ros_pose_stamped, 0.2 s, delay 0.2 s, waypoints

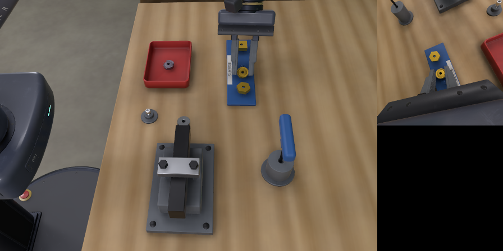R 603 152 26, -6 -54 -84, -99 15 -3, 24. Base. Camera 516 -365 559, -5 57 -82, 100 0 -6
pose: {position: {x: 0.6028, y: 0.1524, z: 0.0262}, orientation: {x: 0.621, y: -0.731, z: 0.195, w: 0.205}}
gripper: {position: 0.0239}
base: {forward: 0.0000, left: 0.0000, turn_left: 0.000}

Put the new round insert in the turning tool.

pose: {position: {x: 0.6029, y: 0.1527, z: 0.0346}, orientation: {x: 0.621, y: -0.731, z: 0.195, w: 0.204}}
gripper: {position: 0.0009}
base: {forward: 0.0002, left: 0.0007, turn_left: 0.000}
